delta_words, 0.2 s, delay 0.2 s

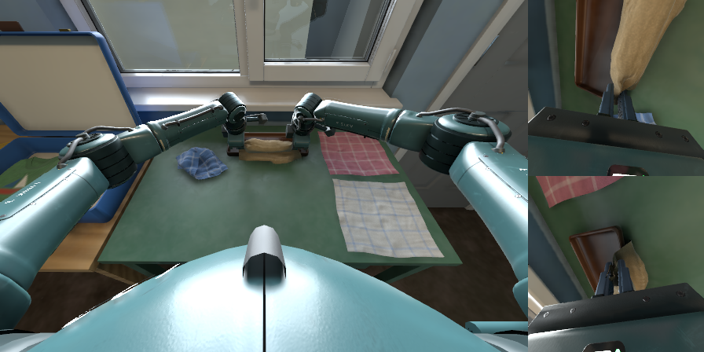R 115 454 534, -1 92 39, 0 39 -92, 9. L -88 454 537, -1 92 39, 1 39 -92, 9. Base. Head 0 50. Camera 1266, 0 76 65, 100 0 0

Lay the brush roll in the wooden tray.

R left 4 down 15 away 47 tipaway 8 close 3 L left 5 down 14 away 46 tipaway 8 close 3
